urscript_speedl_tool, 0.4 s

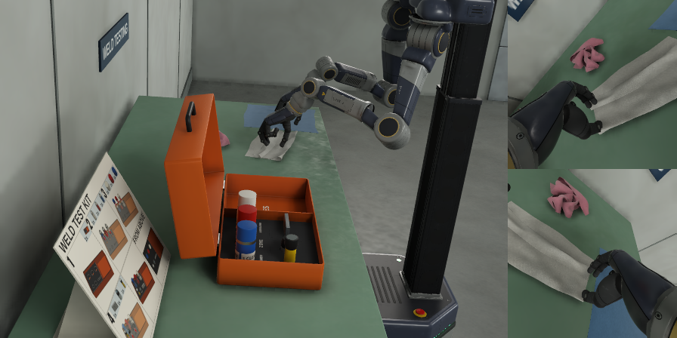R 184 780 2253, 0 100 0, -97 0 23, 36, tips 15 21 125, 24 72 125, 6 72 126, -10 41 65, -21 39 59. L 124 782 2028, 0 100 0, 97 0 -24, 35, tips 14 -22 124, 23 -72 125, 6 -72 125, -10 -40 66, -21 -39 59. Base. Camera 837, 3 40 92, 100 -7 0

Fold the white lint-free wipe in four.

speedl(in_tool([-0.004, -0.042, 0.027, -0.01, 0.01, 0.05]), a=5) # right
rq_move(158) # right
set_thumb([0.000, 0.000, 0.000]) # right
set_index([0.000, 0.000, 0.000]) # right
set_middle([0.000, 0.000, 0.000]) # right
set_ring([0.000, 0.000, 0.000]) # right
set_little([0.000, 0.000, 0.000]) # right
speedl(in_tool([0.006, 0.033, 0.023, 0.01, 0.01, 0.04]), a=5) # left
rq_move(162) # left
set_thumb([0.000, 0.000, 0.000]) # left
set_index([0.000, 0.000, 0.000]) # left
set_middle([0.000, 0.000, 0.000]) # left
set_ring([0.000, 0.000, 0.000]) # left
set_little([0.000, 0.000, 0.000]) # left
set_base([0.000, 0.000, 0.000])
